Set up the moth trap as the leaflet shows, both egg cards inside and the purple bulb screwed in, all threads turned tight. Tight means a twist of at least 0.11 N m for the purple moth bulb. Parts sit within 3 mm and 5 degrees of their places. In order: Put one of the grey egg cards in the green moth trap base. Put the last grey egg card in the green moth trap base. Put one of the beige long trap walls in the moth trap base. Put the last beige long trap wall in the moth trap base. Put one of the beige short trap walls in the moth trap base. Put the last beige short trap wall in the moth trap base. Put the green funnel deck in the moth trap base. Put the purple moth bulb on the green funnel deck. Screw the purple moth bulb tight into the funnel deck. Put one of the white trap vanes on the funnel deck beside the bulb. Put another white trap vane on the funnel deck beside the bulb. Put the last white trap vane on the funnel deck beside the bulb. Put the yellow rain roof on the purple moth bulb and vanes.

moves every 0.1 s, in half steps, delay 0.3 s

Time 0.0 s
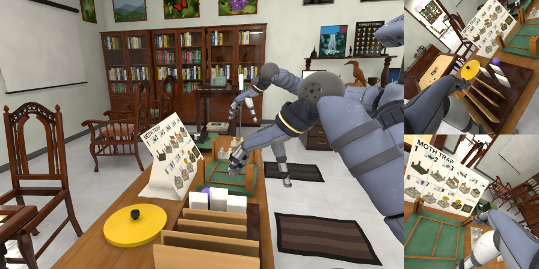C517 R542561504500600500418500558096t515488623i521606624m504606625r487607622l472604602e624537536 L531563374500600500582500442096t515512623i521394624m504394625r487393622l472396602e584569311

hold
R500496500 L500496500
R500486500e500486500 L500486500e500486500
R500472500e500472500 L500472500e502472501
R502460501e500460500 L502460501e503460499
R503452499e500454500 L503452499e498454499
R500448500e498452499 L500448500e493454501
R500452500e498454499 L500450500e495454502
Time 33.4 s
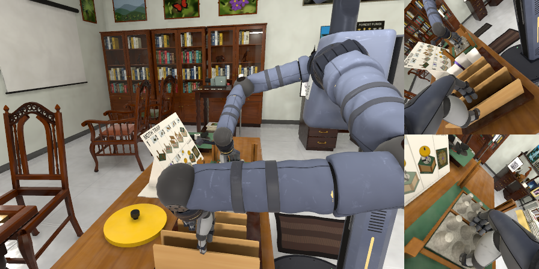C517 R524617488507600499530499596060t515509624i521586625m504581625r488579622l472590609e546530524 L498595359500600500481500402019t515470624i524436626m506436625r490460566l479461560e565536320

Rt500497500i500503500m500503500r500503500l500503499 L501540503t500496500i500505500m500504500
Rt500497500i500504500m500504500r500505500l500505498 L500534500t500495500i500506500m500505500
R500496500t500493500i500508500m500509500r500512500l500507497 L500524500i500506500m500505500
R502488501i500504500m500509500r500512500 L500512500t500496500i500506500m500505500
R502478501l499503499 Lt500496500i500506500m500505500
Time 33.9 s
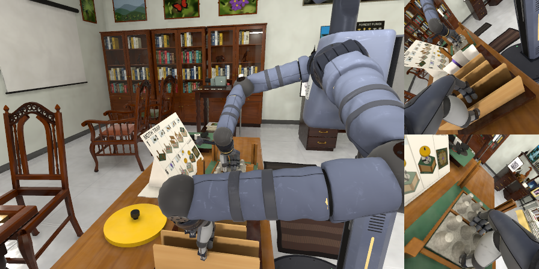C517 R524617488507600499530499596064t515507624i521588625m503583625r488580622l473590609e546530524 L498602360500600500481500402018t515470624i524437626m506437626r490460566l479461560e564538322

R500462500l499502500 Lt500496500i500506500m500506500
R500448500t501500500 Lt500501500i500502499m500506500
R499454502501500498500 Lt500496499i499504499m500501499r500500499
R500468500 Lt501490497i499504498m500501498r500500498l500500498
R500484500 Lt501485495i499505498m500502497r500500497
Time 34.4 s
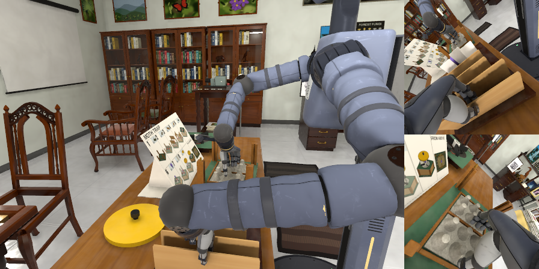C517 R524612488507600499530499596079t514500624i521593625m503593625r488593622l472595607e545527525 L498605360500600500481500402004t515464625i524446627m506445626r490460566l479461560e564539322

Rl500499500 Lt501487496m500504498r500500497l501500497
Li498508497m500505498r500500497
Rl500501500 Lr500500497l501500498
Rl501499501 Lr500500497l500500498
Rt500496500i500506499m501503500r500501499
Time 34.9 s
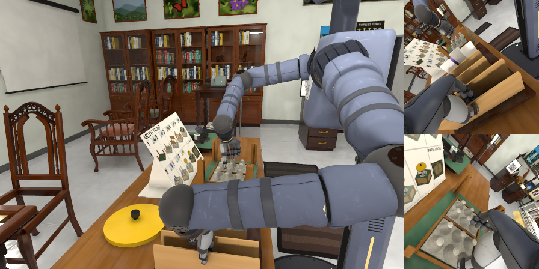C517 R524605489508600499530498596079t515500624i521593625m503593625r488593622l472595607e545523527 L498606360500600500481500402002t515463624i524446626m506446625r490460564l479460558e564540322

Rt498484497i500518494m500513497r500507498l500501500 Lr500499497l500500498
Rt499474492i499524490m500523492r500515496l499509495
Rt502472485i500528484m500530485r500527489l497523485 Lr500499498l500499498
Rt503479485m500521488r500528486l498526481
Rt499490491i500511492m500512492r500518490l497523480 Lr500499498l500499498
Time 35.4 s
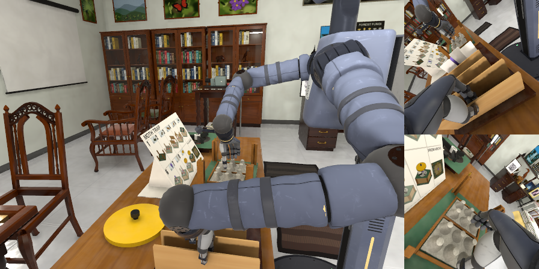C517 R524605489508600499530498596090t515494624i522601624m504598625r488596621l473594608e545523527 L498606360500600500481500402002t515463624i524447626m507446625r490460560l479460554e564540322

Rt499496496m500506496r500510493
Rt499499498
Lt502488496r499498499l500499499
Le507526508
Le513552521
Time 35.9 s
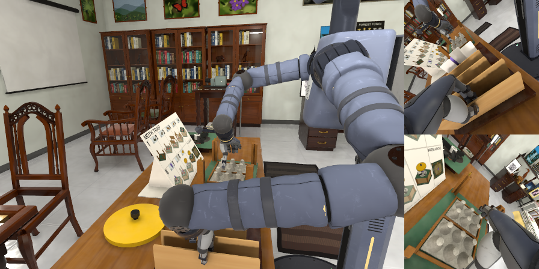C517 R524605489508600499530498596096t515464608i521629607m504629609r488628607l469624585e545523527 L498606360500600500481500402002t515463624i524447626m507446625r490459557l478459551e564540322

Le513562530
Le510562535
Le507560538
R501498507t500503504i500499501m500499501r500495504l502496504 L499494502e502540529
R500492521500498500500t500503502i500498501 L501482503e500506504
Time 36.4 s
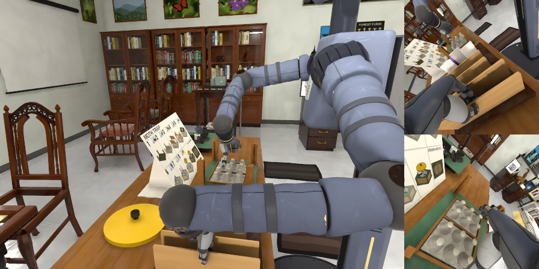C517 R524605489508600499530498596096t515464606i521630607m504630608r488631605l469625584e545523527 L498605360500600500481500402002t516463624i524447626m507446625r490457556l478458551e566548326

R499484543499494502500t500502502i500497503m500496503r500497502l501498502 L502464501e498484487
R497474567499492502500t500501500i500499500m500499500r500499501l500500501 L502444501
R496466587500492500500t500503502i500499501m500499500 L500422500
R497462597500490500500t500501501 L500404500e491456475
R496462598499490502500t500501501i500498502m500499501 L501400503500502500500e490444469
